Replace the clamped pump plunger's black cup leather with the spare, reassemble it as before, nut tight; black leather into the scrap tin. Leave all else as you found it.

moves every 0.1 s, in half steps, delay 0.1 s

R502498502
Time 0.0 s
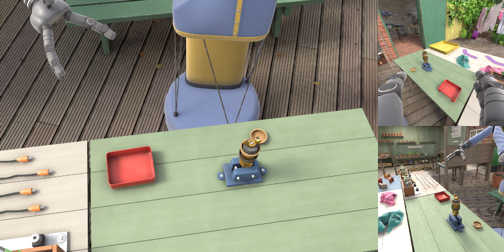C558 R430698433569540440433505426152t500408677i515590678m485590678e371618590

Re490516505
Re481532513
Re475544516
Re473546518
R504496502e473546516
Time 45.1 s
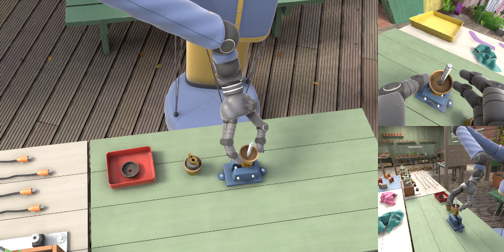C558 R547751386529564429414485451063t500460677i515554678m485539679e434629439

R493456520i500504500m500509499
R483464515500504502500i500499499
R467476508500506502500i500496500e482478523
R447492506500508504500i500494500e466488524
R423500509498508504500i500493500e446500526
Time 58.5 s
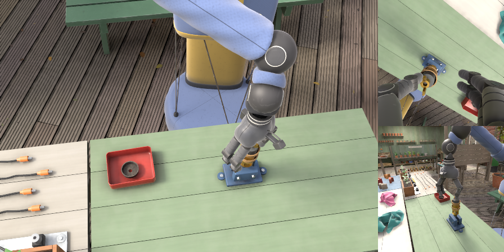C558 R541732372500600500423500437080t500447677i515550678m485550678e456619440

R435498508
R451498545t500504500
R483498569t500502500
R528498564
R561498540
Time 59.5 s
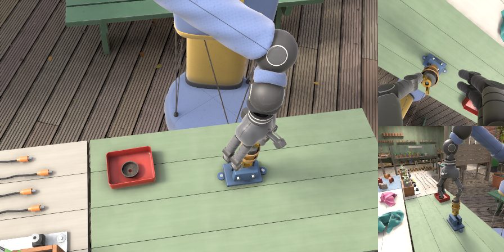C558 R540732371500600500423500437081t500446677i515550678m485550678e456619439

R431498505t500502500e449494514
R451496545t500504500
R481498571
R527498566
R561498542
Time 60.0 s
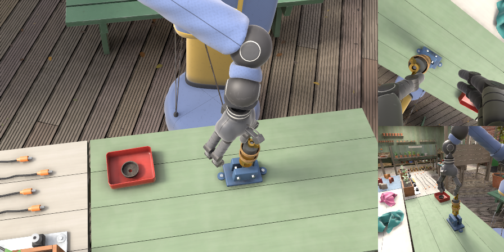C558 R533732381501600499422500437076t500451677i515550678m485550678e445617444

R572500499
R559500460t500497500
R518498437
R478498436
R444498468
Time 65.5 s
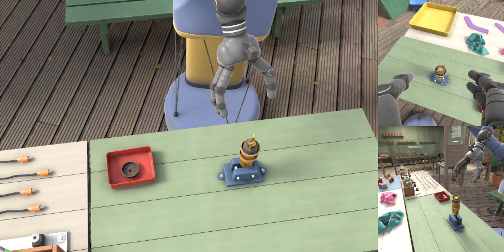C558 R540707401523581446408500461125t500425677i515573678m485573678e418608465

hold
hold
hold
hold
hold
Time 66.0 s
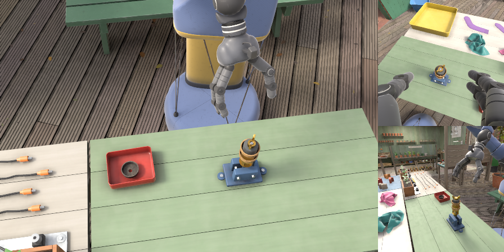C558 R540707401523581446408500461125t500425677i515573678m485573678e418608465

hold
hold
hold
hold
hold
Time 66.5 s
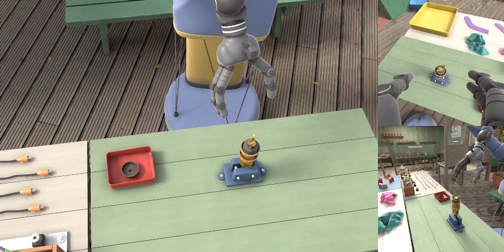C558 R540707401523581446408500461125t500425677i515573678m485573678e418608465

done
